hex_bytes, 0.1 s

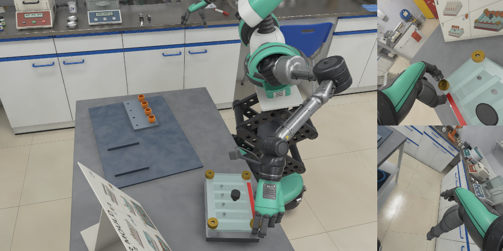R 49 637 1676, 0 100 0, -100 0 2, 96, tips 15 -12 123, 21 106 124, 4 106 125, -13 107 122, -28 104 102. L 214 773 557, 0 100 0, 14 0 99, 43, tips 9 -17 124, 23 -75 126, 7 -74 125, -10 -40 66, -21 -39 60. Base. Camera 844, 2 61 79, 100 -3 0

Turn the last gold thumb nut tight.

8008008008008008000008008008008008008008008008008008008008008008007DB7C17F983C7F57879B380E7FA8018008008008008008008008008008008008007FF8027FD
